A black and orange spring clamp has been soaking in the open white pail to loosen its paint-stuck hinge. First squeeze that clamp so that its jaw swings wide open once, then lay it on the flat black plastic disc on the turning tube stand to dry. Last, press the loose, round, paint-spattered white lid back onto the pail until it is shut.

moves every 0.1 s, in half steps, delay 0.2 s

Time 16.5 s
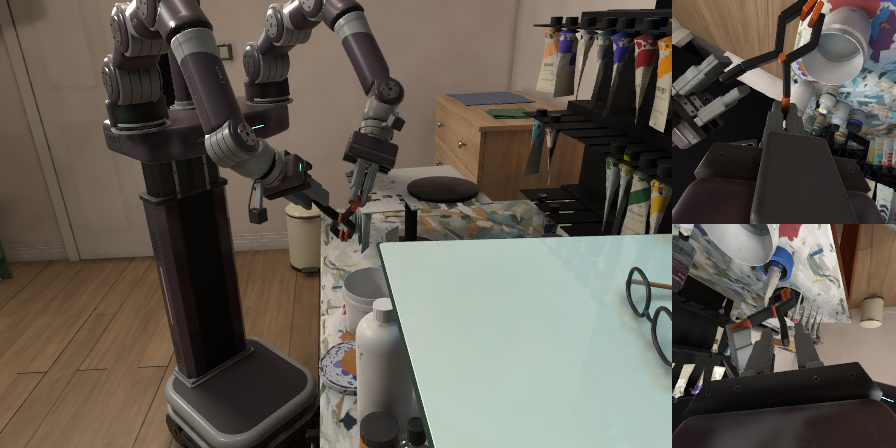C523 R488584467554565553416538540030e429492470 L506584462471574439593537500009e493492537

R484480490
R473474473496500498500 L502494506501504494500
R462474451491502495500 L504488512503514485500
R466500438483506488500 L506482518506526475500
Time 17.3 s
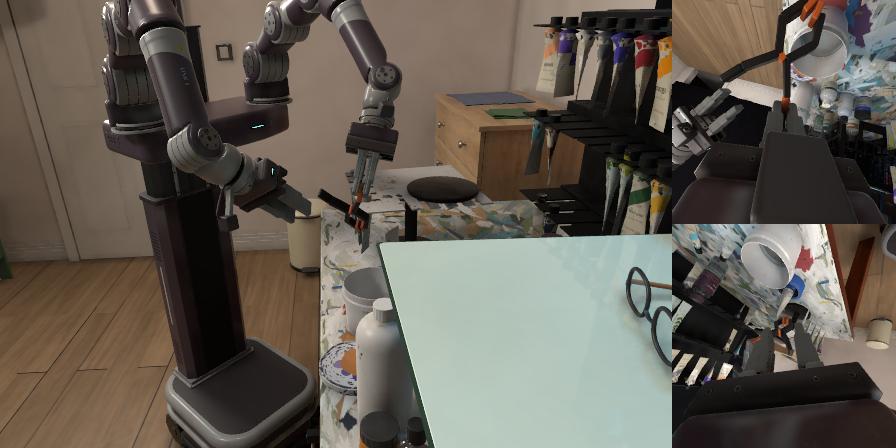C523 R481589448566566535425556535030e421494464 L508579467477583450596513477009e491486539

R501590436459516477500 L518474529510540461500
R502590438459516477500 L522478534513540462500
R502590438459516477500 L524484540514540463500
R504590446464516480500 L529488543516540465500
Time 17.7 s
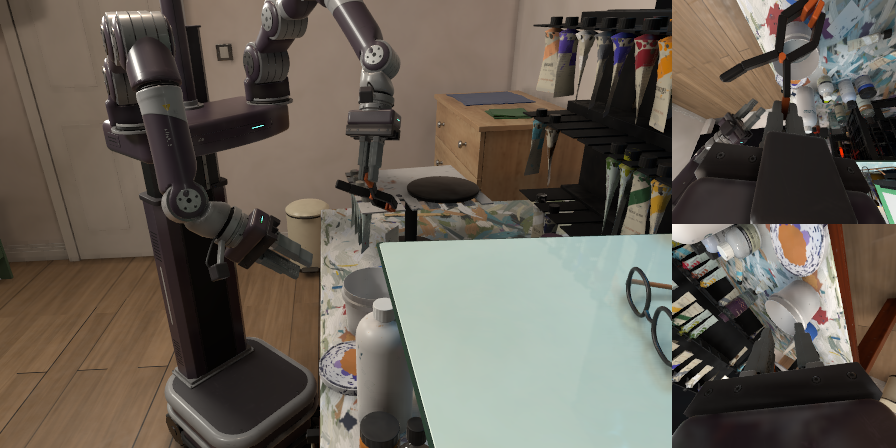C523 R482609434580559509440577522030e420513458 L513574473489592462585489449009e487480541

R506590459470514485500 L532494551518540465500
R509588473479510489500 L542502563521540466500
R512584483487508493500 L551512577524540469500
R512572493492506496500 L555520586528540471500
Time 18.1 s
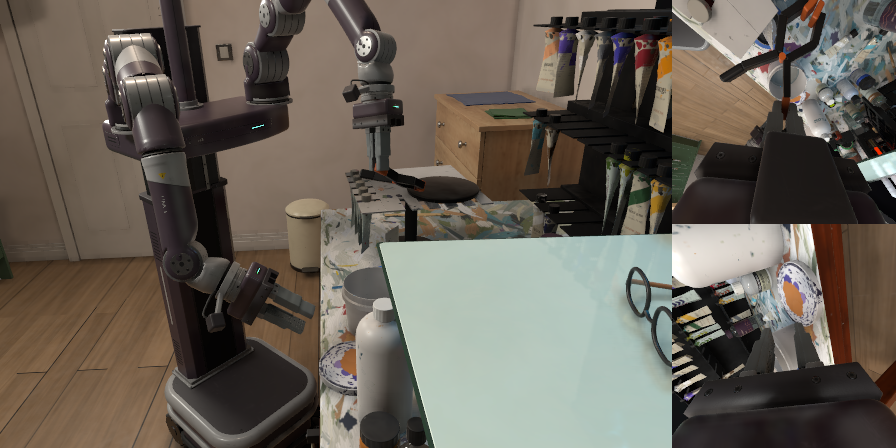C523 R483629424587549491452587509030e419538457 L520574484504597475561478424009e486476544

R510552500 L558526590529540469500
R505530503 L559524591529540469500
R501512504 L559524591529538469500
L557528585527534473500
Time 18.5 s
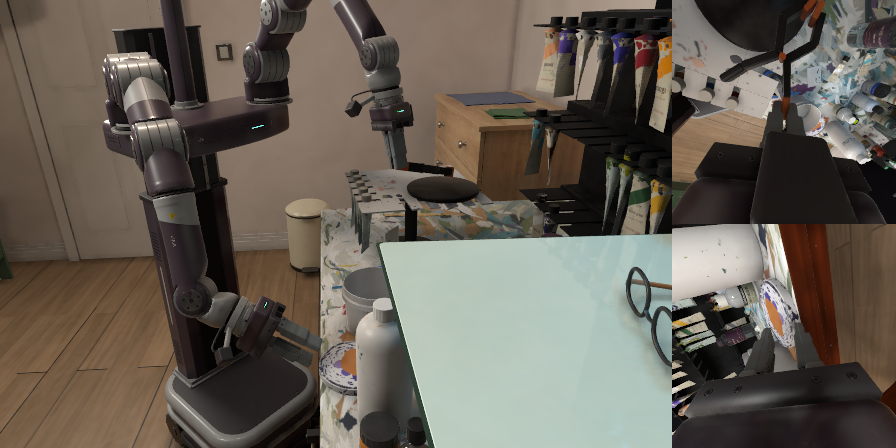C523 R485641423587547488453588507030e419552460 L533579502521597491529485406009e488475548

L548536571524530476500
L534540550516522482500
L515538526508512491500
L504526512
